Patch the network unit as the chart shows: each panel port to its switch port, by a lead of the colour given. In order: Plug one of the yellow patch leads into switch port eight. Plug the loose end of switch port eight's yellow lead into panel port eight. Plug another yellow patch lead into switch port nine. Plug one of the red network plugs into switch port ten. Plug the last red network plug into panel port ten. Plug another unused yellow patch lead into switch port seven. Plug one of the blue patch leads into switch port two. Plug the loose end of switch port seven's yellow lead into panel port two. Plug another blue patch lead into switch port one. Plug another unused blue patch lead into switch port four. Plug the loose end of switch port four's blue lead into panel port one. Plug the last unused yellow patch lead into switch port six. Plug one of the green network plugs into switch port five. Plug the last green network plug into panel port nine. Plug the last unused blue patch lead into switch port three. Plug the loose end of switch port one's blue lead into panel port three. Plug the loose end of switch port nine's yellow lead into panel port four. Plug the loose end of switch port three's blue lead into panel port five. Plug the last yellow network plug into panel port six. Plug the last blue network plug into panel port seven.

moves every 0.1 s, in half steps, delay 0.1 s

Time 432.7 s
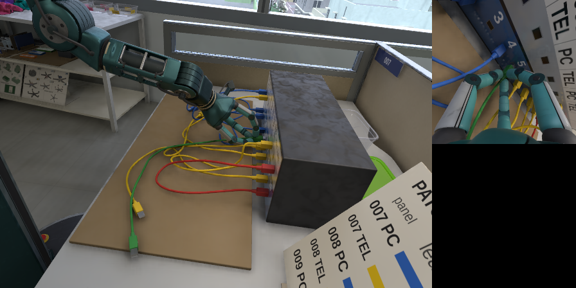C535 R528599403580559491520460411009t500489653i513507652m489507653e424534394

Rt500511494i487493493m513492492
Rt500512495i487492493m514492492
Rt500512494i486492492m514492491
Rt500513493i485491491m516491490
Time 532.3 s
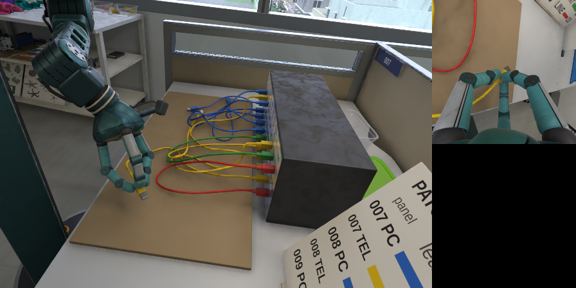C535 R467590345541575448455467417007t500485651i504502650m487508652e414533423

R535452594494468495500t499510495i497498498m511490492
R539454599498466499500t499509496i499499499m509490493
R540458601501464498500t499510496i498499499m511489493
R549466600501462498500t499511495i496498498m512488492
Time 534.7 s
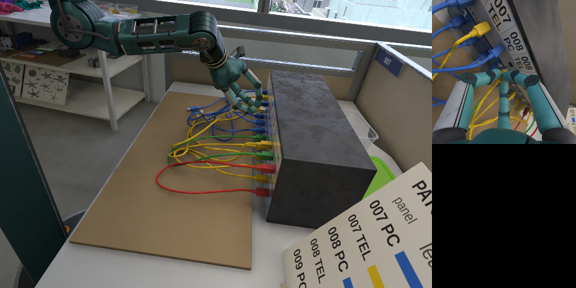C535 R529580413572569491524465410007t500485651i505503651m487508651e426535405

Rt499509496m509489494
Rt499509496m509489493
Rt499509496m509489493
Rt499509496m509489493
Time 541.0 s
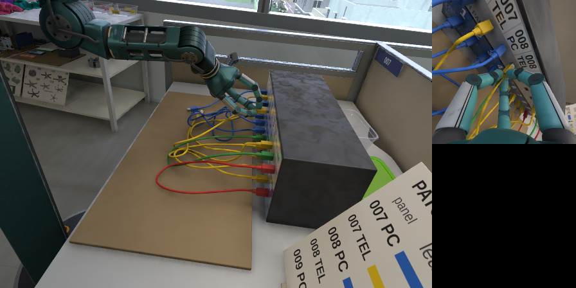C535 R529583413580559490519459411009t500489653i512507652m489506653e421536405

Ri485491492m515491491
Rt500513493i484491491m517490490
Rt500514493i483490490m518490489
Rt500515492i482490489m519489488
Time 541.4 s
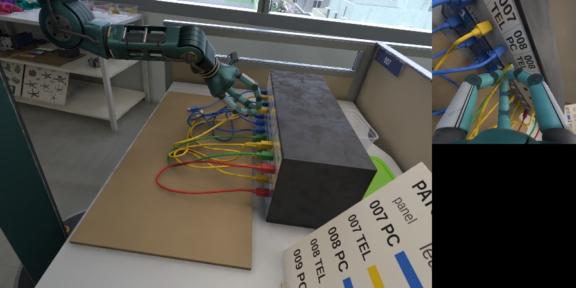C535 R529583413581558490518459411006t500490653i510506652m490506653e421536405

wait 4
R504500501
R507500501
R510500500
R514500498
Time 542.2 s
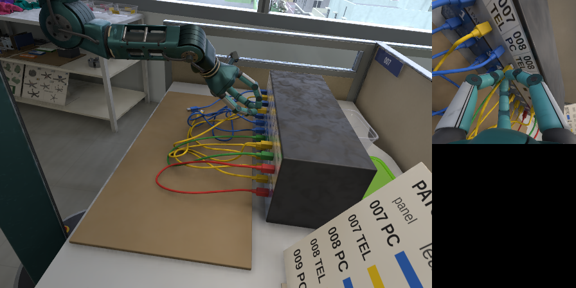C535 R529582413580558490518459411005t500491652i509505651m490506653e421536405

R517500498
R520500498
R522498497t500511494i489494493m515492491
R525498497t500507497i494497497m509495495
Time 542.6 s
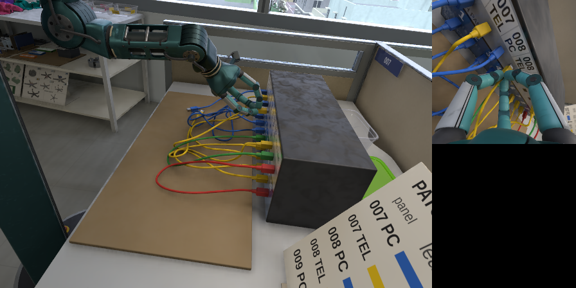C535 R530582413580559490519459411004t500490652i508504651m489506653e422536405

R525498497t500506497i496498498m508495496
hold
hold
hold
R525496497
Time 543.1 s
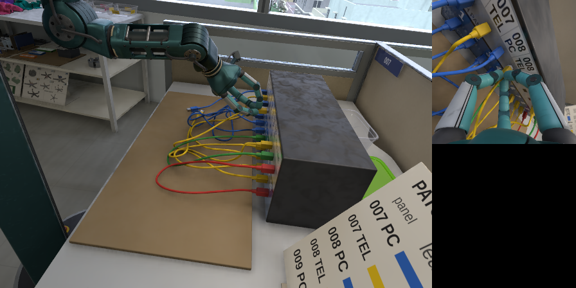C535 R530582413579560490519460411004t500490652i507504650m489506653e423535405

R525494497
hold
hold
hold
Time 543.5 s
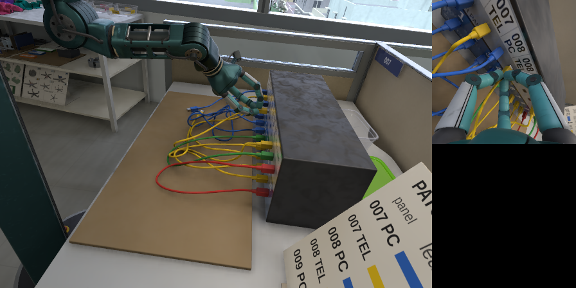C535 R530582413579560490519460411004t500490652i507504650m489506653e423536405

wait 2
R522494497
hold
R524494496
hold
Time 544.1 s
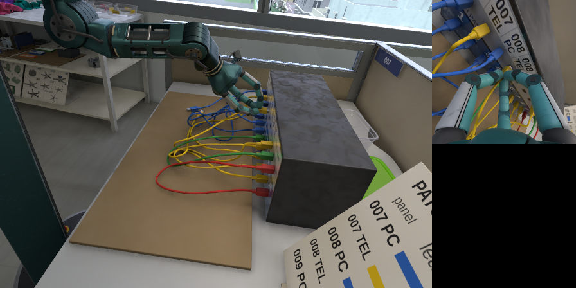C535 R531582413579560490519460411004t500490652i507504650m489506653e423535405

R520496498
hold
R517496498
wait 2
R511500499
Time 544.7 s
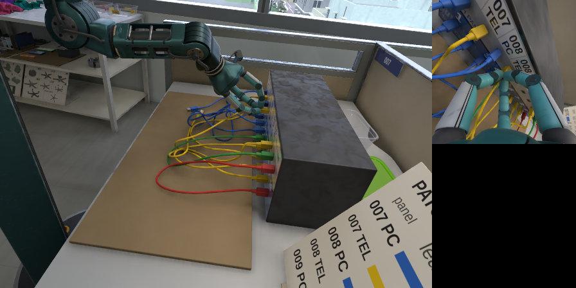C535 R532582413579560490519460411004t500490652i506504650m489506653e424535405

R506502499
R503504500
R500506500
R500504500t500503498i499500500m505497497
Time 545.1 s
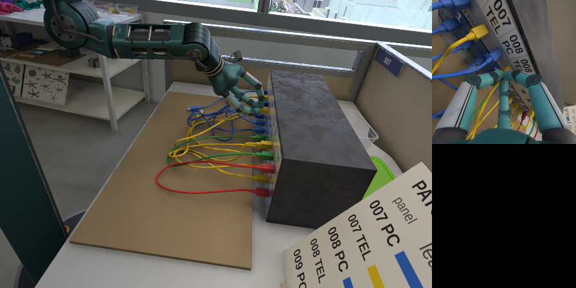C535 R531582413580559490519459411004t500490652i507504650m489506653e423535405

Rt500497499i505503501m500500498
Rt500493500i508505502m496502500
Rt500493500i508505502m495503500
hold
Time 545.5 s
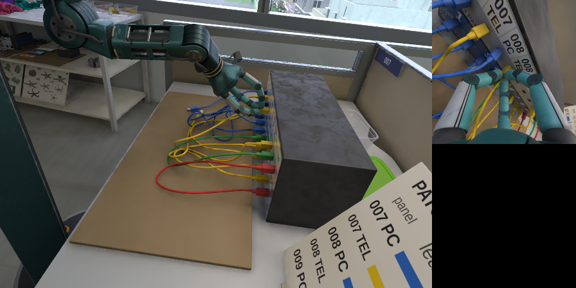C535 R531582413580559490519459411010t500487652i511506651m488507652e423536405

hold
hold
hold
R497500500
R492498501t500498500i502501500m498501500
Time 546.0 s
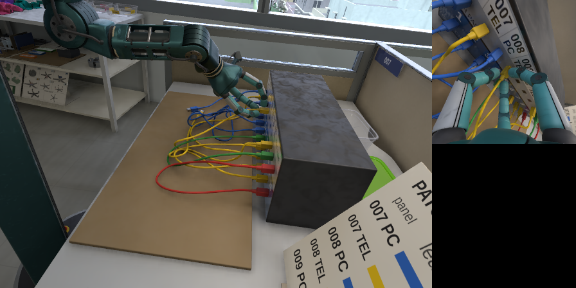C535 R531582413580559490519459411020t500482652i516509653m484509653e423536405

R483490502
R478478503
R472462503
R471448505
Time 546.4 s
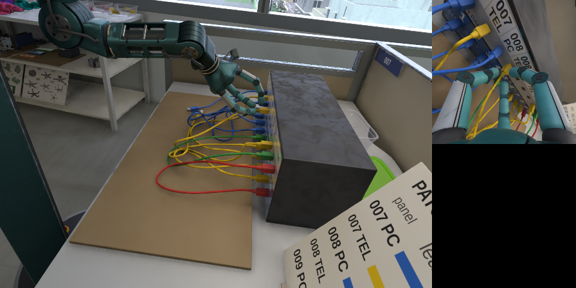C535 R528580414580559490519459411023t500480652i517510653m482510653e419536405

R476452504
R486464502
R494480501
hold
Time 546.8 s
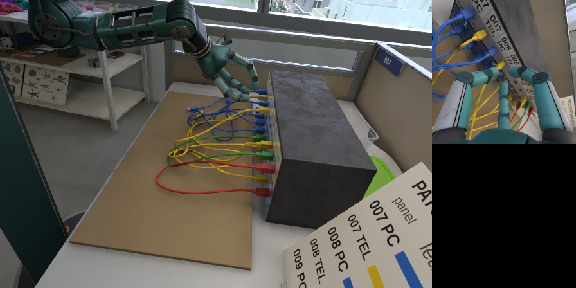C535 R523570414580559490519459411024t500480652i517510653m482510653e415535405

R501498498
hold
hold
hold
R501502518497488500500
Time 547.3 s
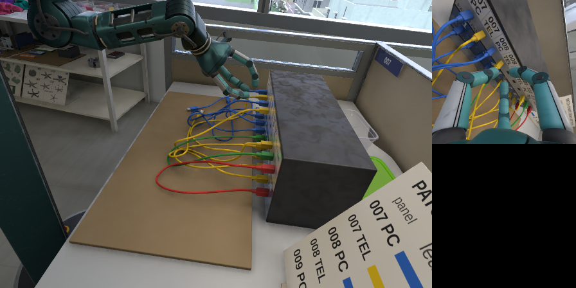C535 R523569414580559490519459411024t500480652i517510653m482510653e414535405

R502502540492476501500
R503504561489462501500
R502506575488452503500
R501504582488448503500
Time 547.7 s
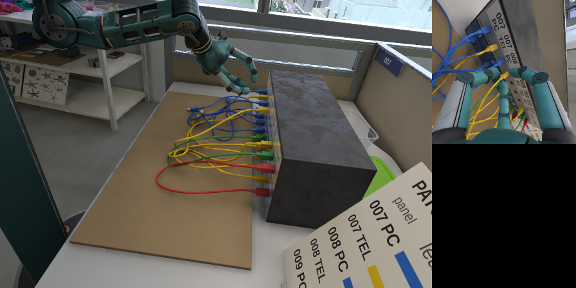C535 R523570424581559503537454419024t500480652i517510653m482510653e417535405

R501504582486446504500
R501506580486446504500
R498510577488446506500
R497514574489446507500
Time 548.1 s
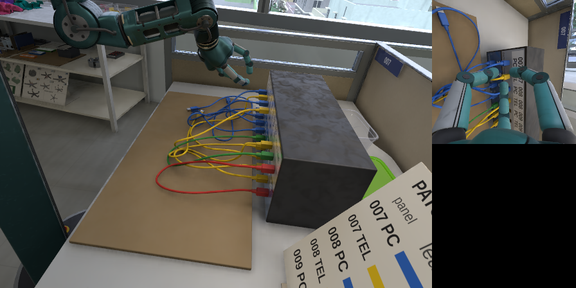C535 R523571442573563527565448445024t500480652i517510653m482510653e426535406

R497516572488446509500
R497520569487446510500
R496524563489446511500
R495530555489448514500
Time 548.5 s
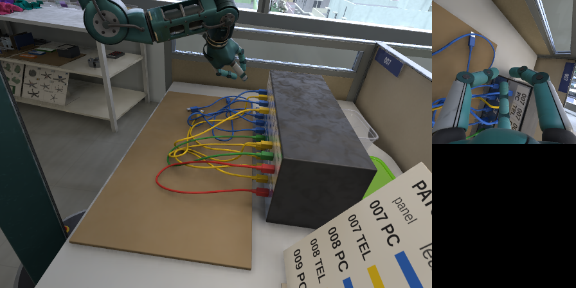C535 R521576458554570547584449480024t500480652i517510653m482510653e440533410

R492534545489448517500
R489542527492448519500
R485548509494452521500
R486542492495464519500
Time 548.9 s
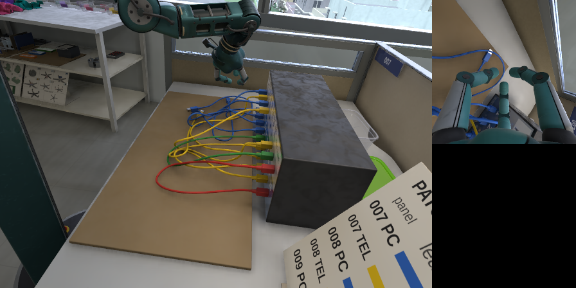C535 R518584466524578558590460517024t500480652i517510653m482510653e456527416

R486532482498476516500
R488520483499486512500
R493510489498492506500
R497504495498496503500
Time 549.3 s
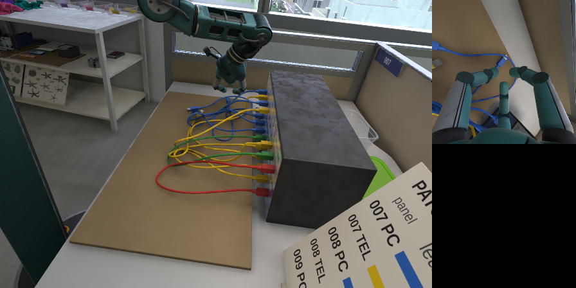C535 R515590464506581559590470532024t500480652i517510653m482510653e466521418

hold
hold
hold
R500504500
R500518500e500516500
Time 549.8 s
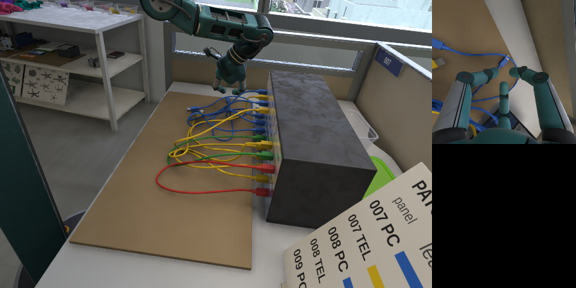C535 R515591463505581558589471534024t500480652i517510653m482510653e467520418

R500532500e500534500
R500538500e498542499
R502532501e498534499
R500520500e500520500
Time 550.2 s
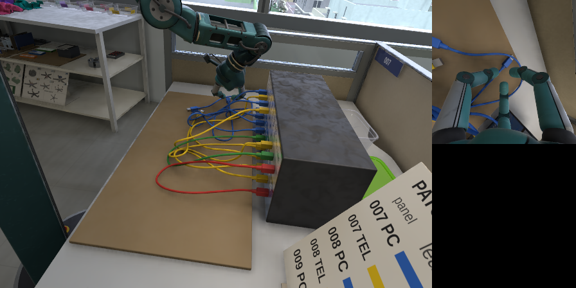C535 R515596463505581558589471534024t500480652i517510653m482510653e467526418

hold
hold
R500492523
R500488546
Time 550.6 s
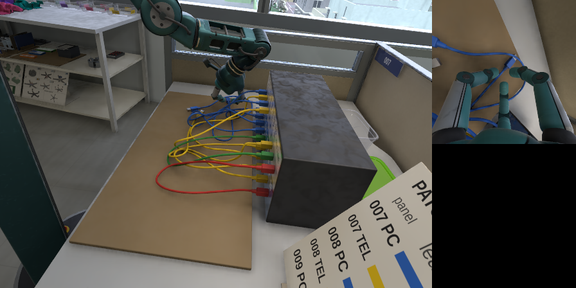C535 R515599463505581558589471534024t500480652i517510653m482510653e467528418

R501508547
R504532534
R502540520
R501534511
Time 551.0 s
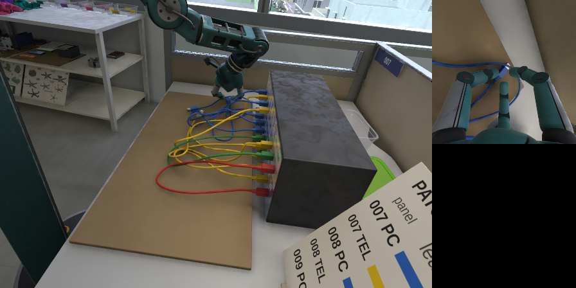C535 R515601472505581558590471534024t500480652i517510653m482510653e471525423

R500520503
R500508500500500500500
R500508500500500500500t500503501i495497500m504498500
hold
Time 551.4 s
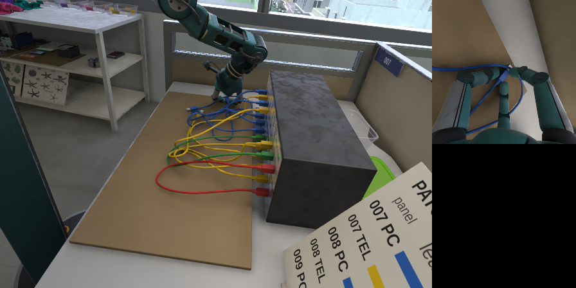C535 R515605473505581559589470534023t500481651i517510653m483510652e475520425

Rt500503501i495497500
Ri495497499m499500500
Rt500498501i495497500
Rt500498500i495497500
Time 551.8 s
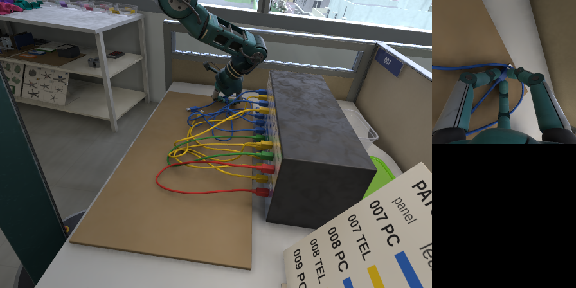C535 R515605473504581559589471534015t500484652i512507653m485509653e475520425

Ri496497500
Rt500503499i496498497m504498498
Rt500507498i493496495m507496497
hold
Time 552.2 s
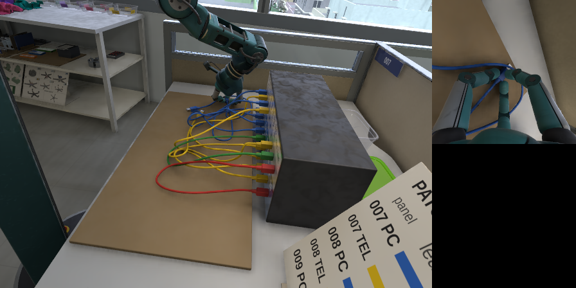C535 R515605473504580559589471534014t500483652i509505653m485509652e475520425

Rt500505498
hold
R500508500
R500510500
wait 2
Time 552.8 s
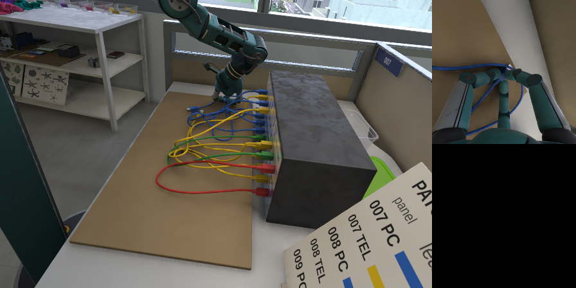C535 R515605473504580560589470534011t500484652i509505651m486508651e475520425

R500504500
R500498500t500503499i497498499m503498499
Rt500499500i504502500m499500500
Rt500497500i509505501m497502500
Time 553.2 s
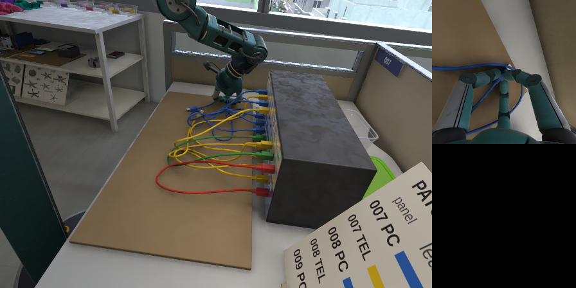C535 R515604473504581559589471534011t500484652i508504651m486508652e474521425

R498500503500496500500t500496501m497502501
R496500505500492500500m497502501
R496502505t500497501m499501501
R499506502
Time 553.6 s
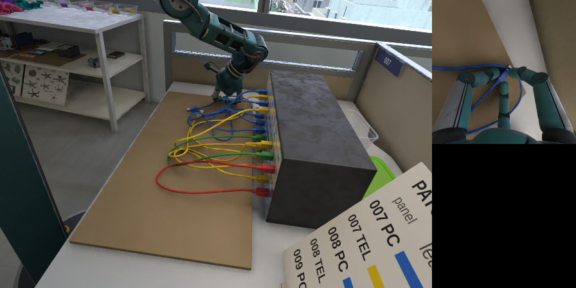C535 R515604474502581559588470537022t500481652i516509652m483510653e476520426

R497508500t500497501
hold
Rt500503501i496498500m504497500
hold
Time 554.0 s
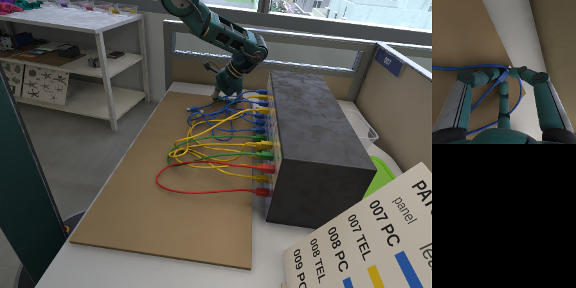C535 R515604474503580559588470537022t500481652i517510652m483510653e476519426

Rt500504500i496498500m505497500
Rt500499500i496498500m500500499
Ri496498500m500500499
Ri496498500
